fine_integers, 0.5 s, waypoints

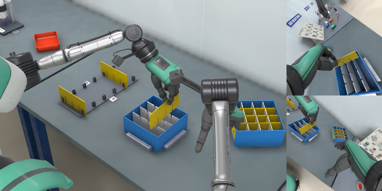R 521 -263 1026, -15 11 -98, 98 18 -13, 96, tips 15 -12 123, 21 106 124, 4 106 125, -13 107 122, -28 104 102. L 639 -38 944, 8 -8 -99, -10 99 -8, 0, tips 16 -42 124, 17 -55 125, 7 -45 62, -10 -43 56, -22 -42 51. Base. Camera -129 -658 1739, 57 54 -62, 67 -74 -2
52133,-26319,102586,-18986,-22621,153,9600,1494,-1204,12306,2111,10566,12424,395,10633,12532,-1254,10669,12162,-2814,10436,10223,63863,-3781,94361,-1653,30603,-1240,0,1561,-4238,12434,1709,-5466,12550,660,-4515,6244,-1021,-4264,5617,-2189,-4168,5105,0,0,0

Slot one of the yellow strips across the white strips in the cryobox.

52127,-26289,102596,-18987,-22623,157,9600,1492,-1200,12307,2112,10562,12425,393,10631,12533,-1256,10666,12164,-2815,10434,10224,63799,-3485,93244,-1670,30600,-1257,39,1713,-5046,12152,1775,-4615,12245,660,-4517,6235,-1056,-4215,5591,-2134,-4125,5135,-2,-1,-3
